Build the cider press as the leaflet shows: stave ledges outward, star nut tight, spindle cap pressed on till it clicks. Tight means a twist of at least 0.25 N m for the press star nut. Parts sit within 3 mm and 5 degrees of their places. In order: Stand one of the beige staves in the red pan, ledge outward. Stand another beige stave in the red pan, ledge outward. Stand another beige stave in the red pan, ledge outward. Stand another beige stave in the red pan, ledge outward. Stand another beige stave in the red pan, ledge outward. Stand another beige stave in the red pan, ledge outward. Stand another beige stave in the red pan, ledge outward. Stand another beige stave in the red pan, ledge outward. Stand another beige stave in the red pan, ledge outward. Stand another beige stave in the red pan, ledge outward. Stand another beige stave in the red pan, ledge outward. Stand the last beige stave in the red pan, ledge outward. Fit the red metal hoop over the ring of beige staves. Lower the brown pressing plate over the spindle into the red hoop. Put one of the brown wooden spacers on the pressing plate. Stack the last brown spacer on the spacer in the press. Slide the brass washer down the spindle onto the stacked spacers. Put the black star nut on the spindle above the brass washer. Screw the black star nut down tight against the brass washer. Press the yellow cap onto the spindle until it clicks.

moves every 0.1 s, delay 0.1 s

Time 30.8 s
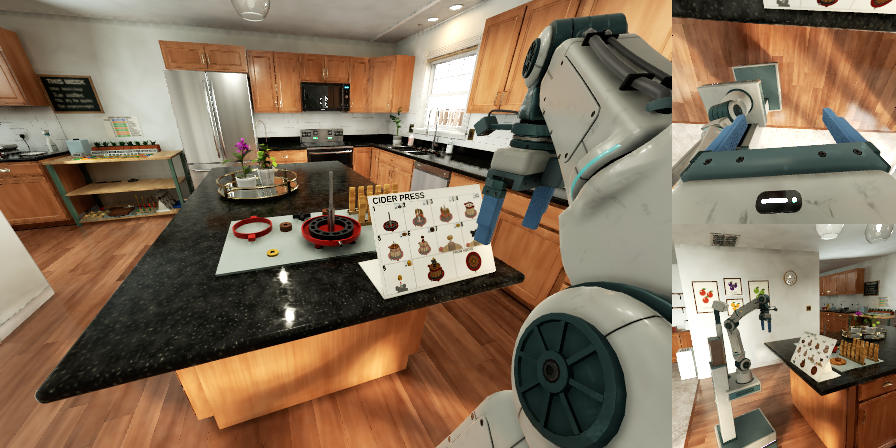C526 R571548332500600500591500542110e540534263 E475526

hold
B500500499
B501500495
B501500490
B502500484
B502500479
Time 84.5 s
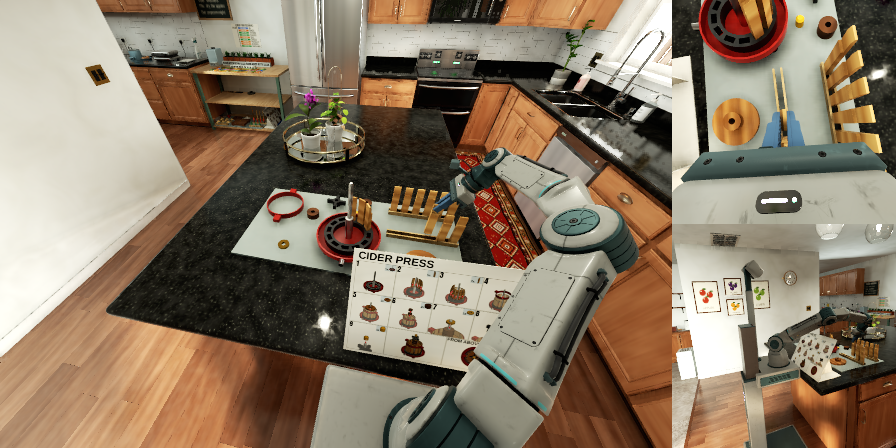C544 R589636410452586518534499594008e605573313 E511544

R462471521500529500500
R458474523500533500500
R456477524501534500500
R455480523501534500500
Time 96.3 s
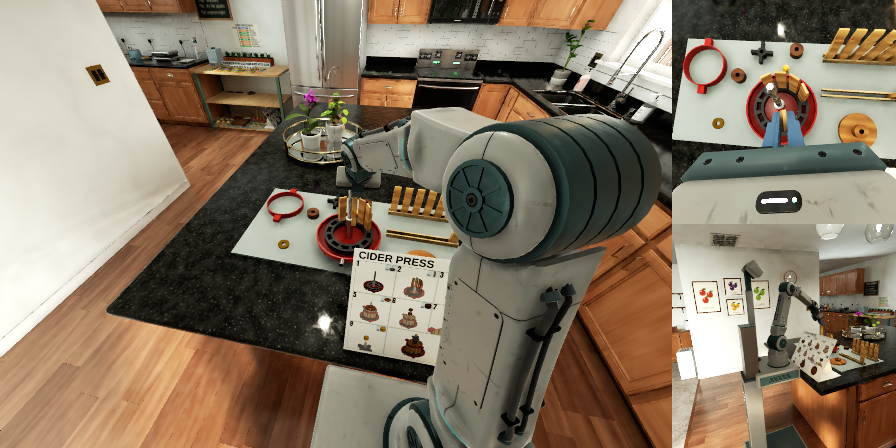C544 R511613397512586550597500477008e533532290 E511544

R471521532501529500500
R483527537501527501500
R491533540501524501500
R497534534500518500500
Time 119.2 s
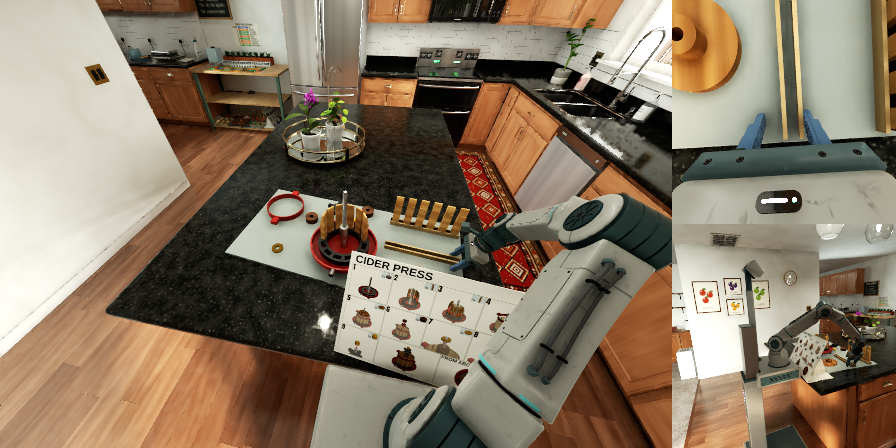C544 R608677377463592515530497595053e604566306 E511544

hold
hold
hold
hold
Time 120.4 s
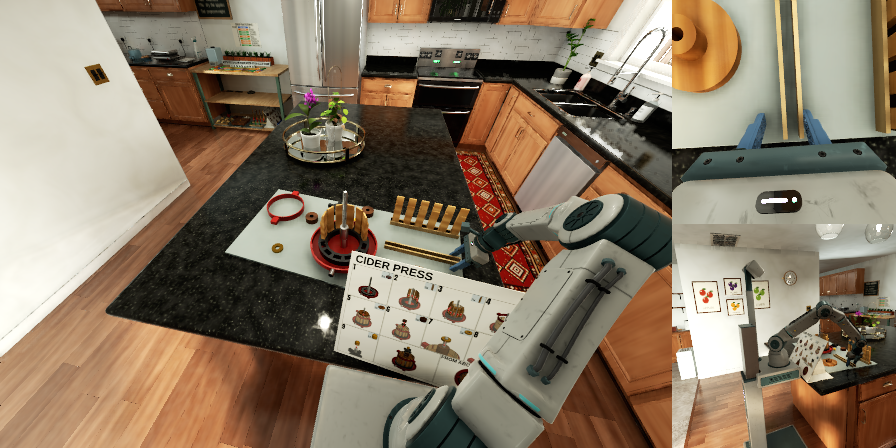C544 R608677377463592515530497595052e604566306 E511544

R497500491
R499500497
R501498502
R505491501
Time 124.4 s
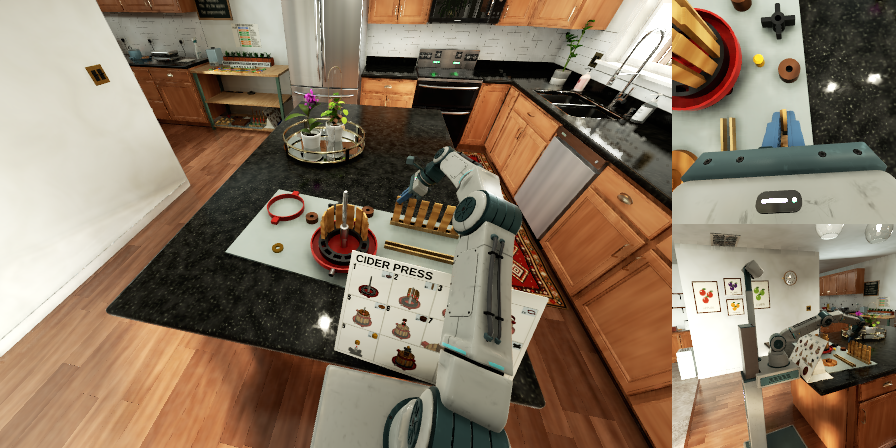C544 R566649432452586518532498595008e579585337 E511544

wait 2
R500489500
R500478499
R497474495500501500500
R494477490500504500500
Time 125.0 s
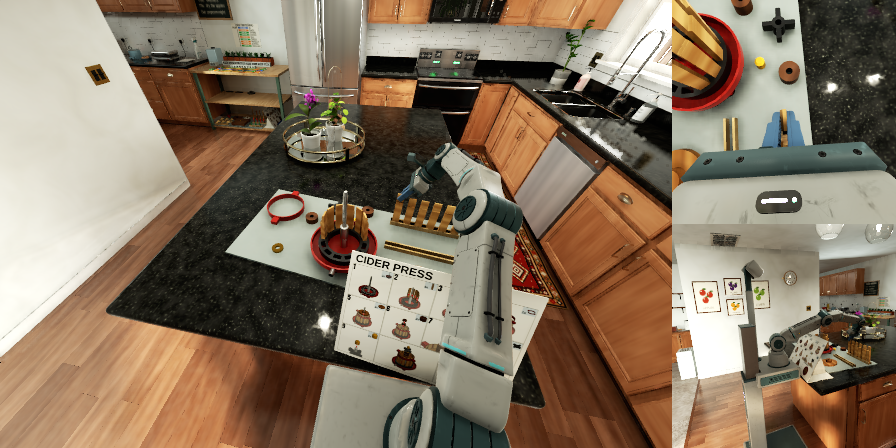C544 R566643432452586518532498595008e578582335 E511544

R488478480500508500500
R483478469500511500500
R477479458500515500500
R473481451500518500500e480436448
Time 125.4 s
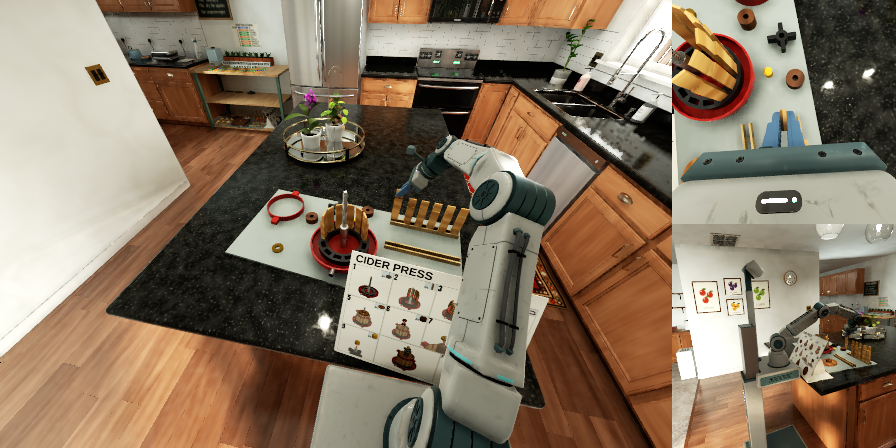C544 R560634422454585525545498589008e577558320 E511544

R470483447500520500500
R468485445499521500500
R464488446499521500500
R458490450499521500500
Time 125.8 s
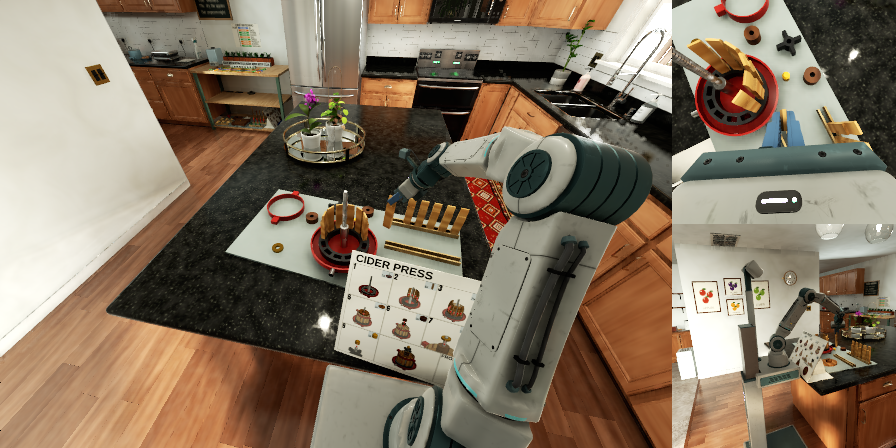C544 R547627400464585538570498571008e563536296 E511544

R451493459499521500500
R444497469499520500500
R442501481499517501500
R445503493500514501500
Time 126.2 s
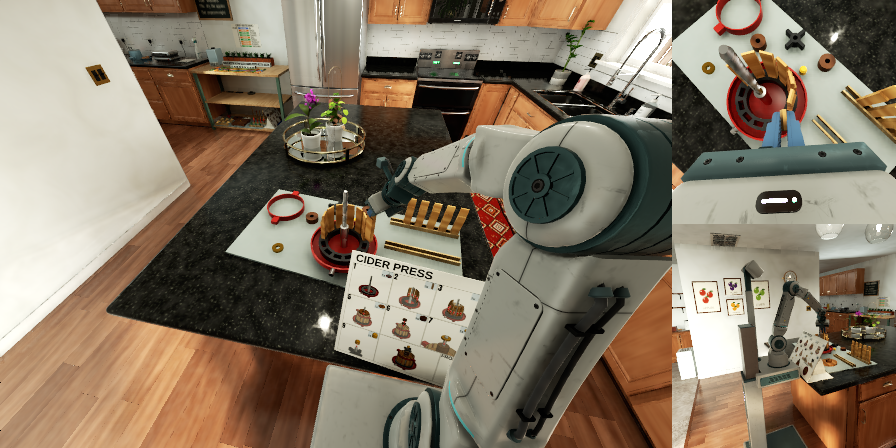C544 R525624384477585547588498547008e547528282 E511544

R448505501500513501500
R448510510499514501500
R447514517500514500500
R457516518500511500500
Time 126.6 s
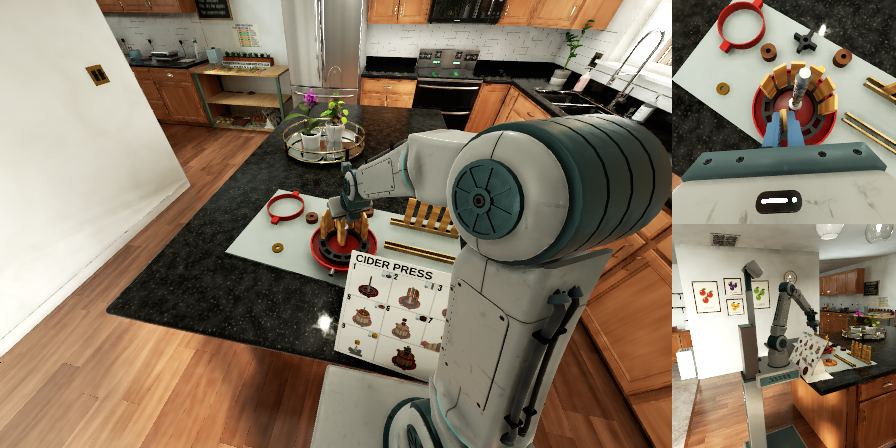C544 R502627386485585550596500529008e533531288 E511544

R472515514500507501500
R488510508500504501500
hold
hold
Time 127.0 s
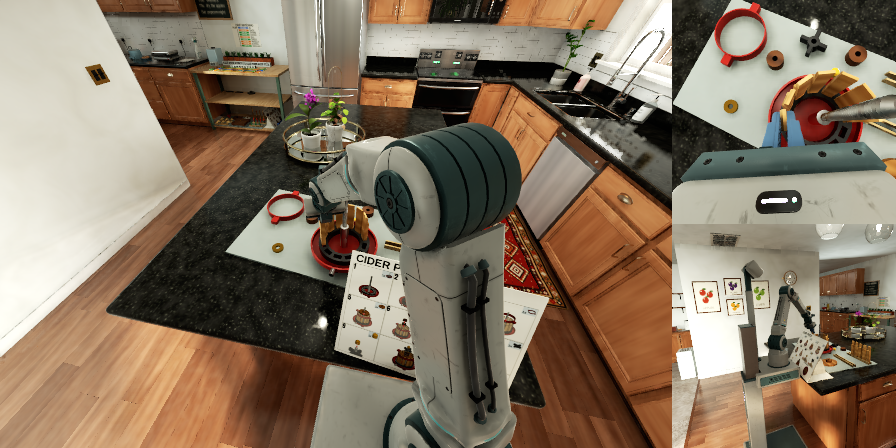C544 R492633391490585552598500520008e525535293 E511544

hold
hold
R500500500
R500501500
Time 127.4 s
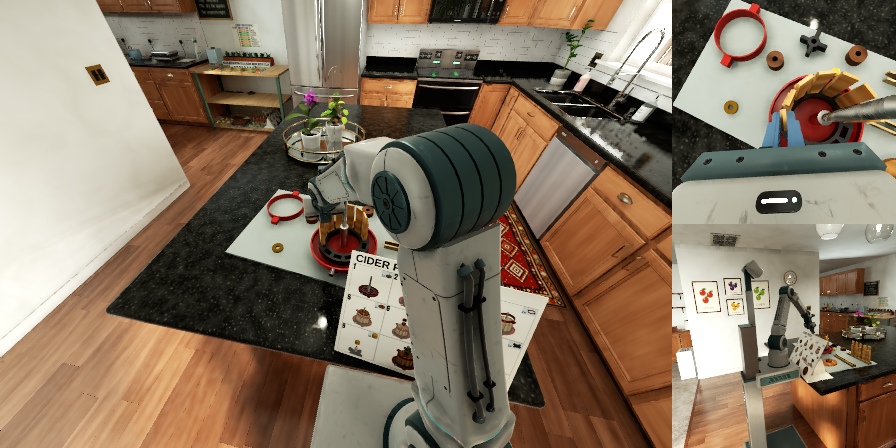C544 R492632391490585552598500519008e525535293 E511544

R501502501
R502504501
R502505501
R501506500
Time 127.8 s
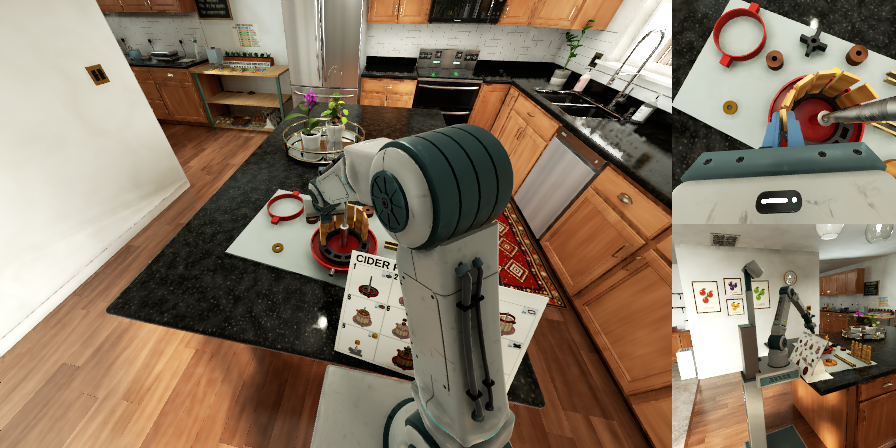C544 R492634392490585552598500520008e525535294 E511544

R501506499
R500506499
R500505500
R500505500
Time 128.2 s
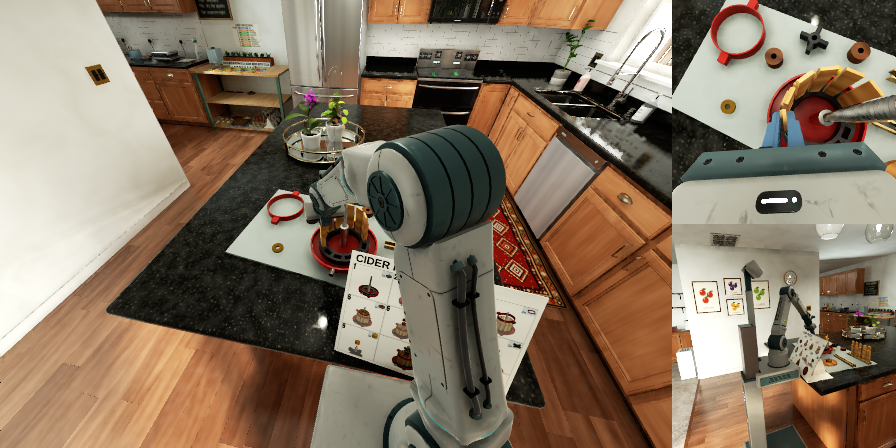C544 R492637392490585552598500520008e524536295 E511544

R500505500
R500506500
R500506500
R500506500
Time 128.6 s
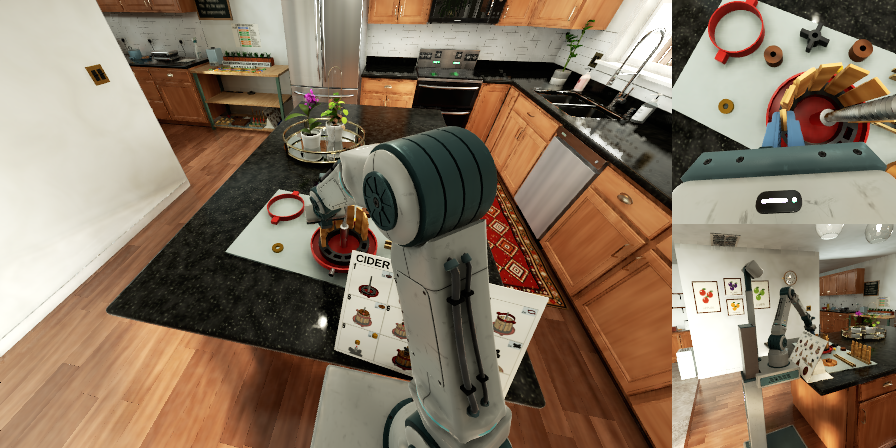C544 R492639392490585552598500519008e523537296 E511544

R500505500
R500505500
R500504500
hold
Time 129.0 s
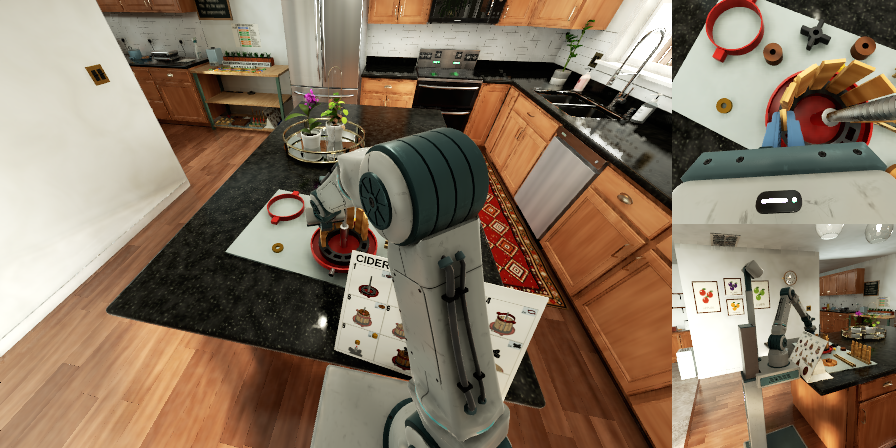C544 R492641392490585552598500519008e523537297 E511544

R500502500
hold
hold
R500500500
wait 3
R500500500500500500514
R500500500500500500510
hold
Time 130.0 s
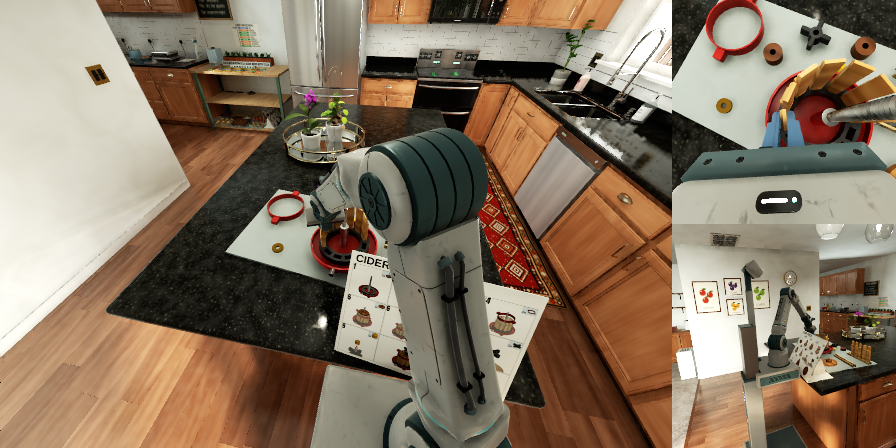C544 R492641392490585552598500520022e522537296 E511544

hold
R500497500
R500489500
R502479499
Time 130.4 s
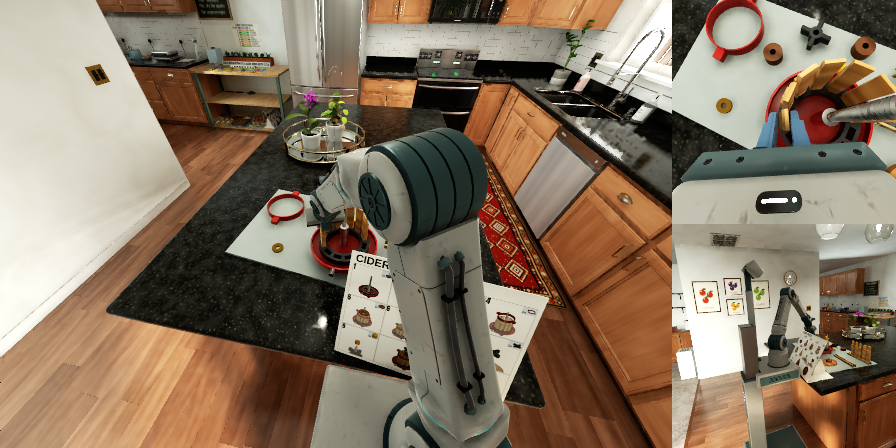C544 R492640392490585552598500520018e523537295 E511544

R505471496
R511467491500498500516
R522464484500496500500
R533465482500494500500
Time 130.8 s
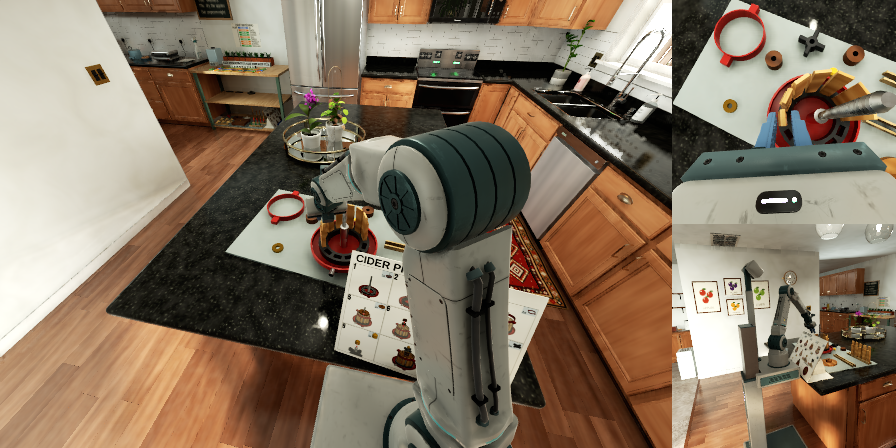C544 R496628389489585552598500521034e531531287 E511544

R541470488499492500500
R546478498499490500500
R552484510500487500500
R556489519500484500500
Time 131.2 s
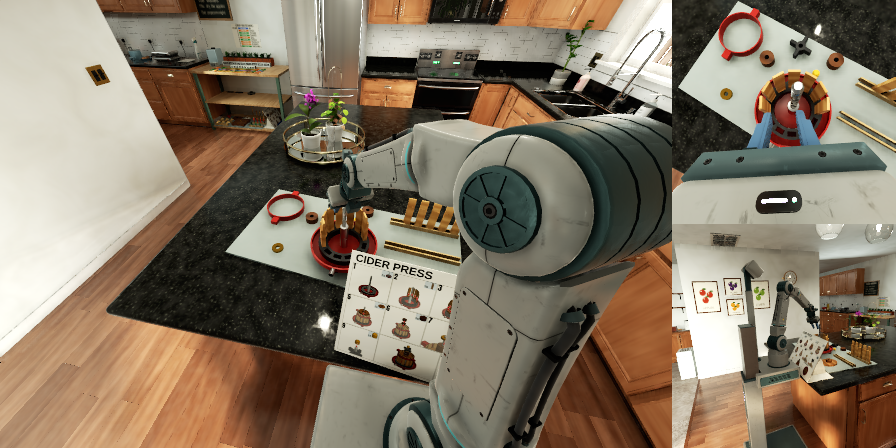C544 R514616385483585550594500534034e543528279 E511544

R557496527500481500500
R556503532500480500500
R554509534500479499500
R552512535500479499500
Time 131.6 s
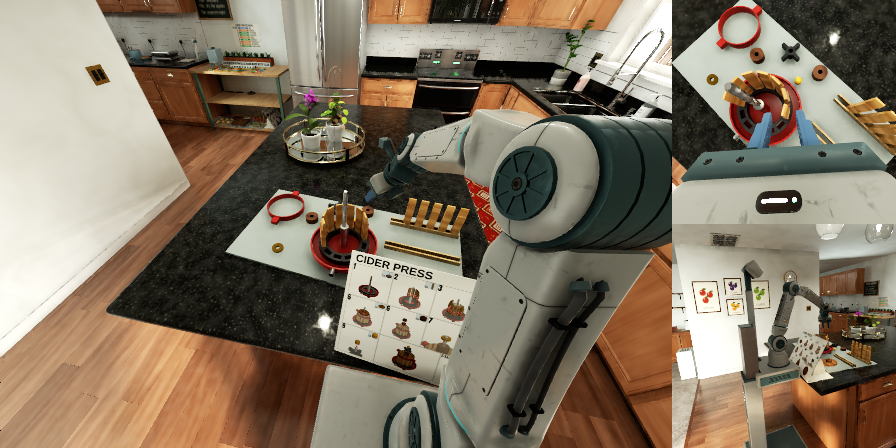C544 R538615397470585543581499558034e555533293 E511544

R550516537500479500500
R548521538500479500500
R547525538501479500500
R544527537501480500500
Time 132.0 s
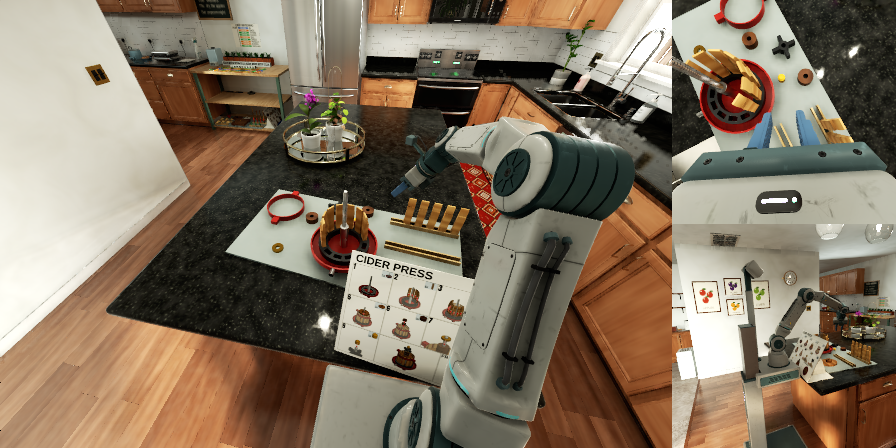C544 R559622412459586531559499581034e571550314 E511544

R539528534500482500500
R533529530500484500500
R523529522501489500500
R514525513501494500500
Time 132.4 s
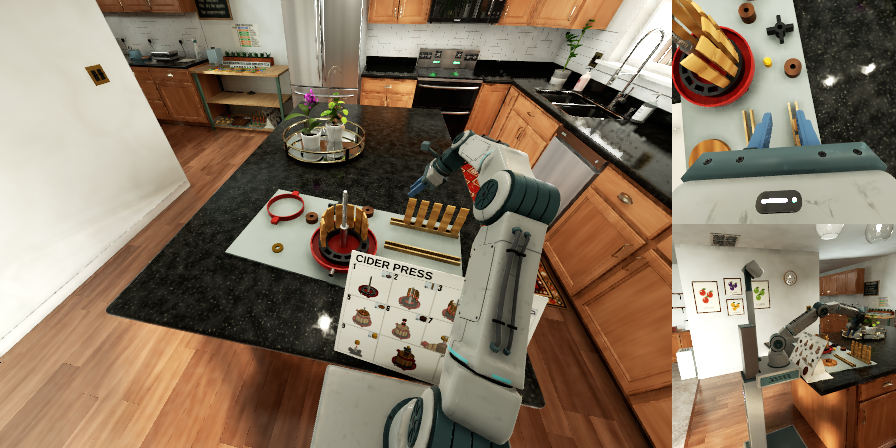C544 R575635426452586518536500593034e581577332 E511544

R505513506
R501504502
hold
hold
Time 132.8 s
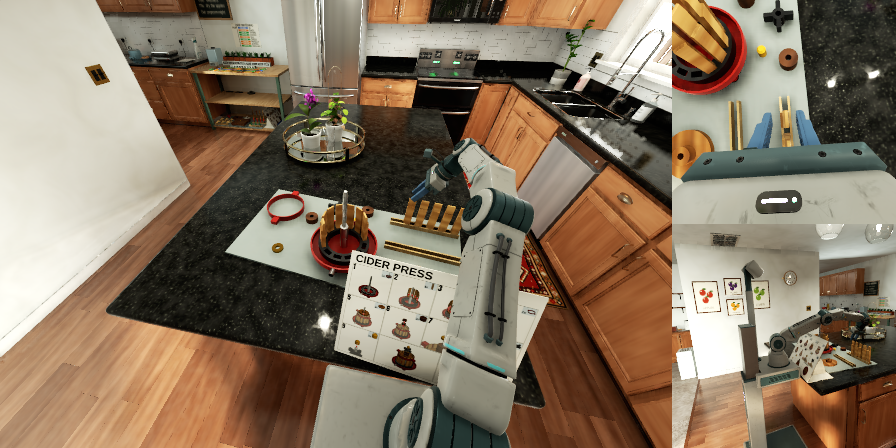C544 R578640428452586517532499595034e581582334 E511544

hold
hold
R499507501500499499500
R499514501501499499500
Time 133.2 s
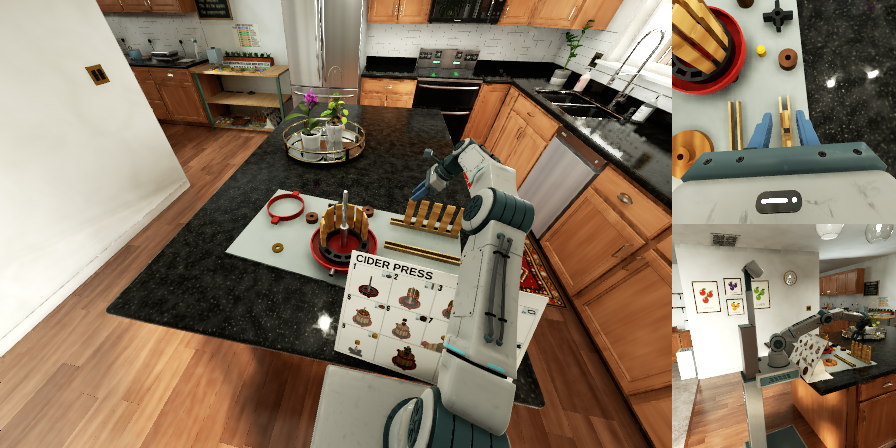C544 R577641428452586517532499595034e581582334 E511544

R499516501
R500513500
R500510500
R500507501
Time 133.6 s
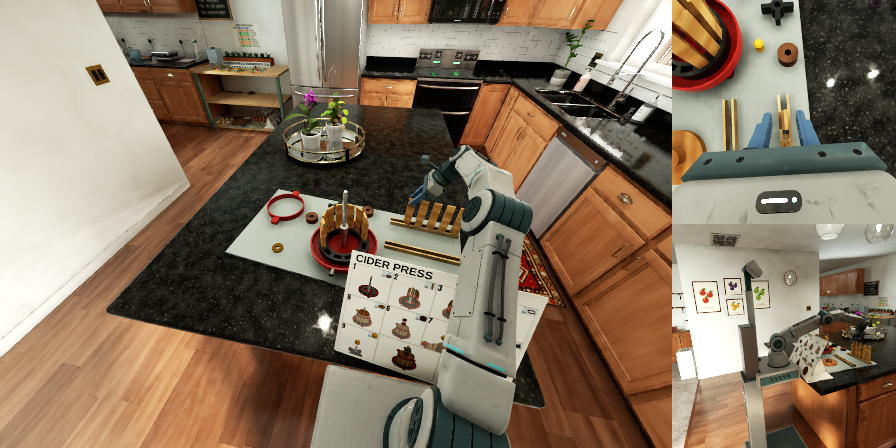C544 R577647429452586518532498595034e582583335 E511544

R500504500
R500502500
R500501500
hold
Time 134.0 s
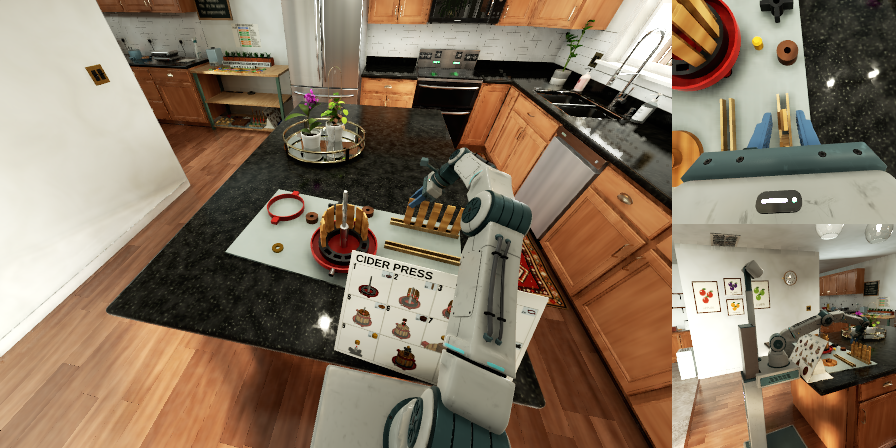C544 R577648429452586518532498595034e582584335 E511544

R500500500500500500466
hold
hold
hold
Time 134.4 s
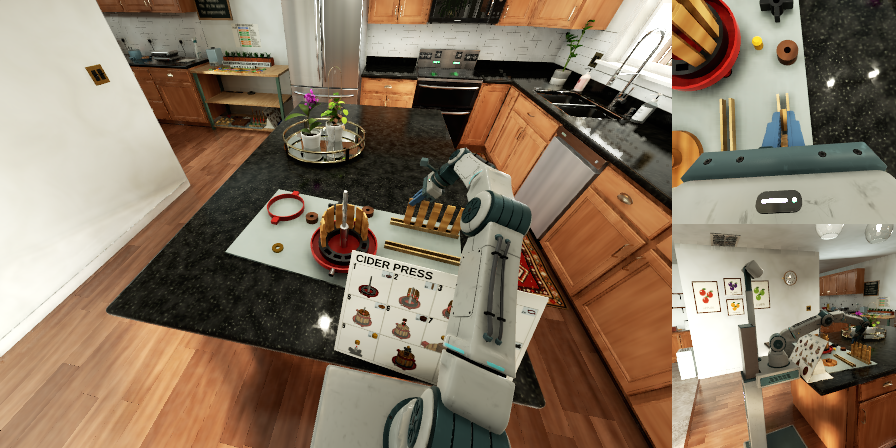C544 R577648429452586518532498595008e582584335 E511544

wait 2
R500490500
R499480499
R497477497
R494482492500501500500
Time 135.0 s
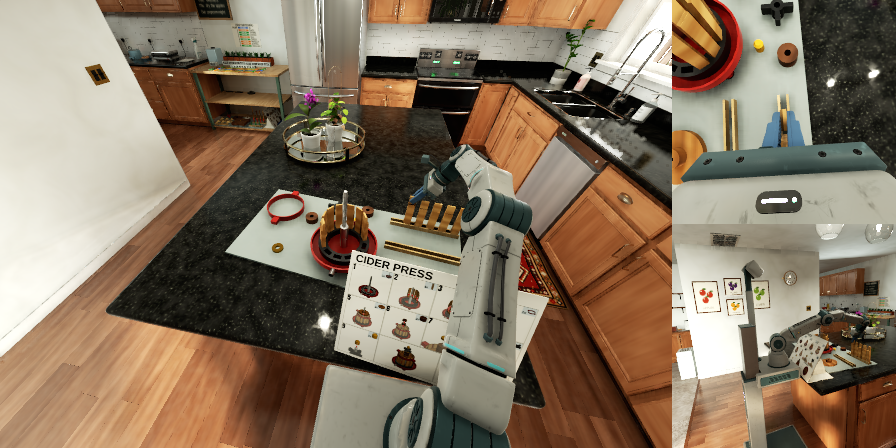C544 R577643428452586518532498595008e581581334 E511544

R485483481500504500500e492458480
R476482469500506500500
R467482458500508500500
R463485452500509500500
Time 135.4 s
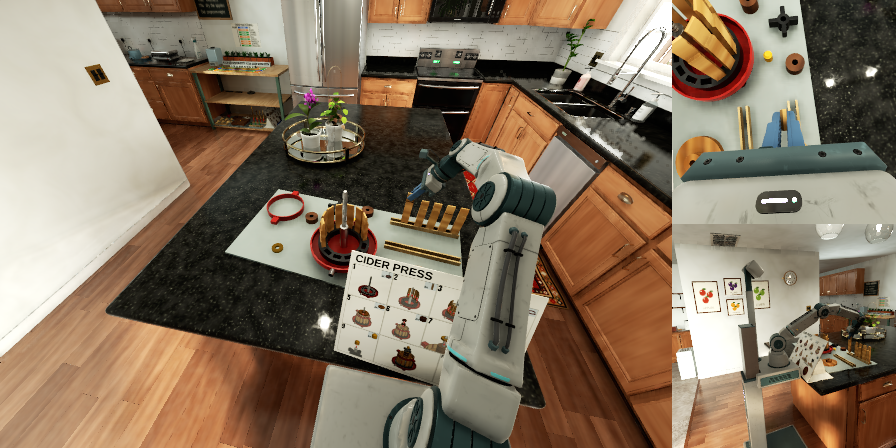C544 R567635417454586522540498592008e577559321 E511544

R460488451499509500500
R456489452499509500500
R452491456499509500500
R449493461499509500500
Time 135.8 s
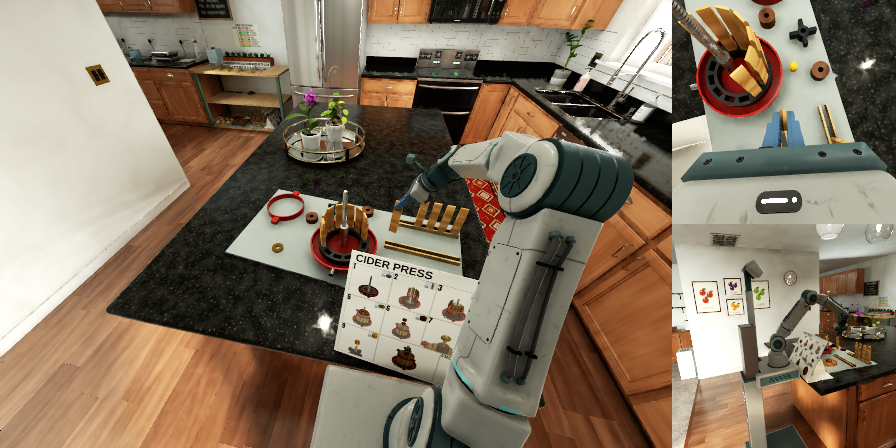C544 R551631399457586528551497586008e566540302 E511544

R444496468499509500500
R441499474500510500500
R439501480500510501500
R437502486500510501500
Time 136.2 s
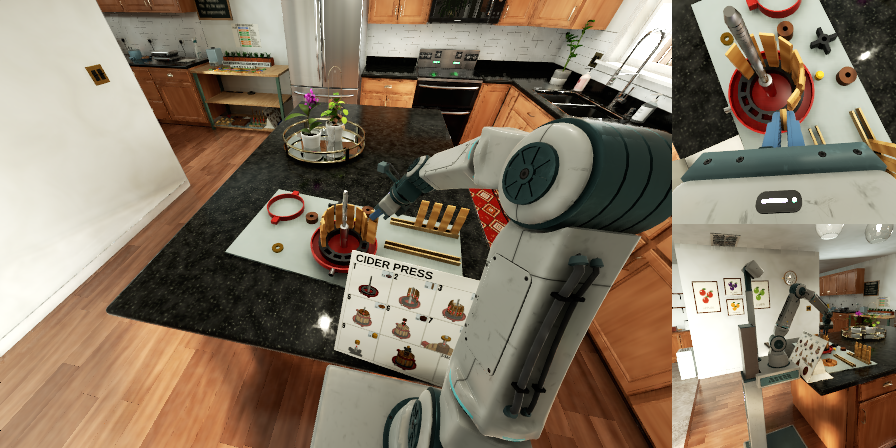C544 R527629386461586534563498577008e554532291 E511544

R438503492500510500500
R442504496500509500500
R456506498500507500500
R472507500500505501500
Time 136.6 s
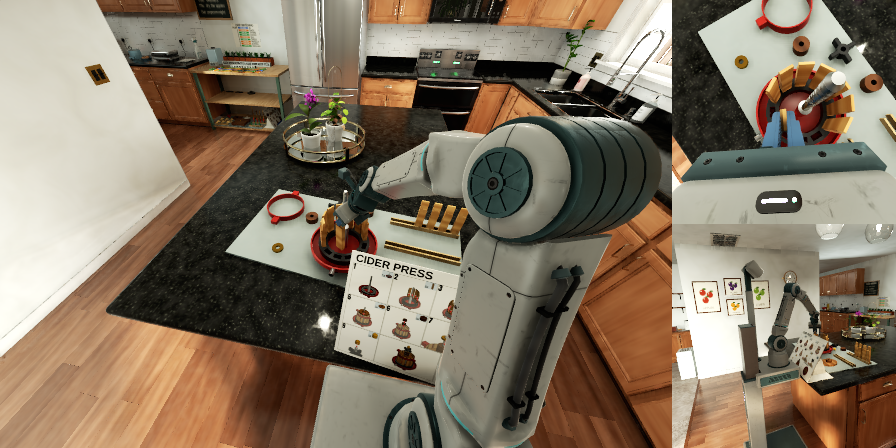C544 R501631383466585539573498568008e543532291 E511544

R487505500
hold
hold
hold
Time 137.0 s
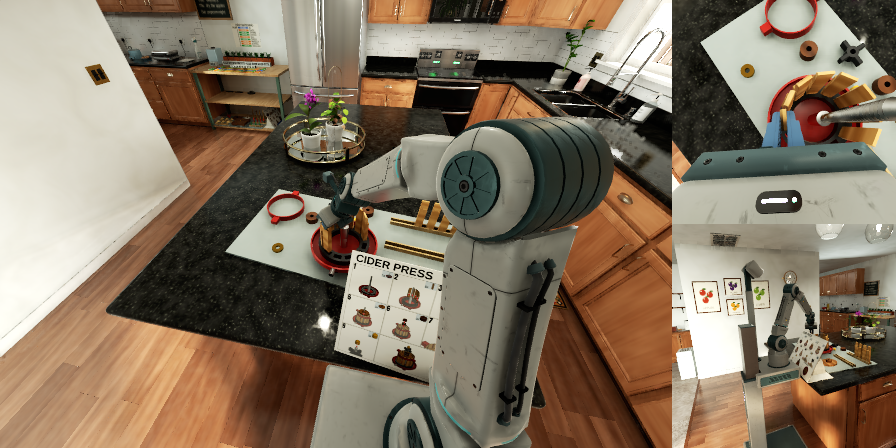C544 R496633383467585540576499565008e541532292 E511544

hold
R500501500
R501502499499499500500
R501504499
R501505500
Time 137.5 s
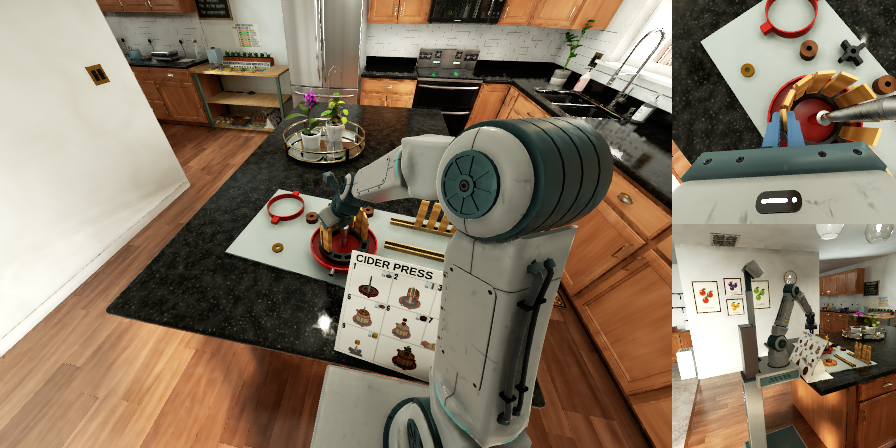C544 R496633383466585539575499566008e541532293 E511544

R500506500
R500506500
R500506500
R500505500
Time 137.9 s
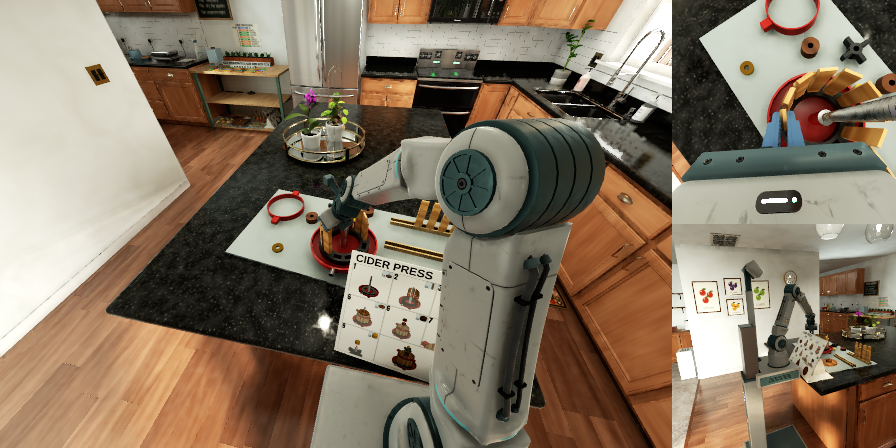C544 R496636383466586539575499566008e542533294 E511544

R501505500
R501505500
R500506500
R500506500
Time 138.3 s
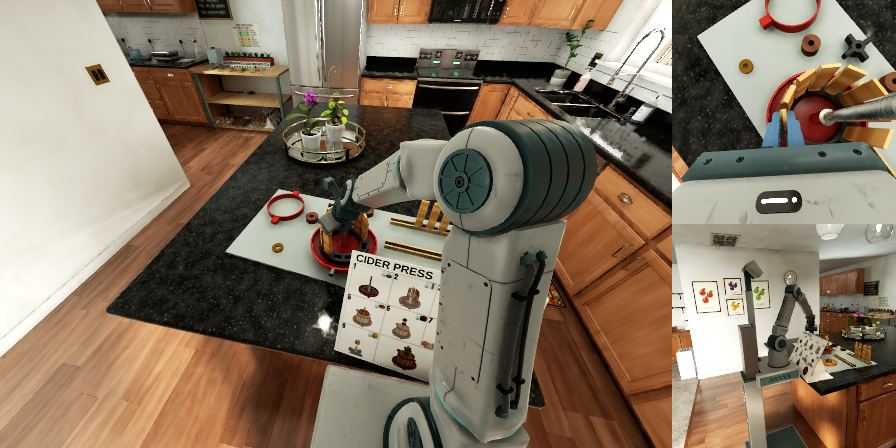C544 R496638383466585539575499566008e542534296 E511544

R500506500
R500505500
R501505500
R501503500
